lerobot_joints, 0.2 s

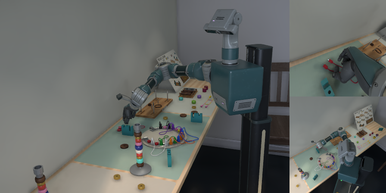R joints 77 59 -93 112 43 -100 148, 529 -309 40, 32 1 -95, 4 -100 0, 10, tips 18 29 106, 18 65 108, 6 44 74, -10 41 66, -21 39 59. Torso joints 624. Base. Camera 679 1215 699, -17 -93 -32, -98 20 -6
{"j1.pos": 77.4, "j2.pos": 59.3, "j3.pos": -92.8, "j4.pos": 112.2, "j5.pos": 43.2, "j6.pos": -100.5, "j7.pos": 148.0, "grip.pos": 10, "thumb_x.pos": 17.7, "thumb_y.pos": 29.5, "thumb_z.pos": 106.0, "index_x.pos": 17.7, "index_y.pos": 65.2, "index_z.pos": 108.0, "middle_x.pos": 6.5, "middle_y.pos": 43.7, "middle_z.pos": 73.9, "ring_x.pos": -10.0, "ring_y.pos": 40.7, "ring_z.pos": 65.8, "little_x.pos": -21.5, "little_y.pos": 39.1, "little_z.pos": 59.4, "t1.pos": 624.0, "forward.pos": 0.0, "left.pos": 0.0, "turn_left.pos": 0.0}

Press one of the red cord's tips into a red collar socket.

{"j1.pos": 76.7, "j2.pos": 59.0, "j3.pos": -92.7, "j4.pos": 111.4, "j5.pos": 43.1, "j6.pos": -100.4, "j7.pos": 149.1, "grip.pos": 11, "thumb_x.pos": 17.6, "thumb_y.pos": 29.4, "thumb_z.pos": 105.9, "index_x.pos": 17.0, "index_y.pos": 65.2, "index_z.pos": 107.9, "middle_x.pos": 5.7, "middle_y.pos": 44.0, "middle_z.pos": 74.0, "ring_x.pos": -10.1, "ring_y.pos": 40.7, "ring_z.pos": 66.0, "little_x.pos": -21.2, "little_y.pos": 39.2, "little_z.pos": 59.3, "t1.pos": 624.0, "forward.pos": -0.1, "left.pos": 0.0, "turn_left.pos": 0.0}
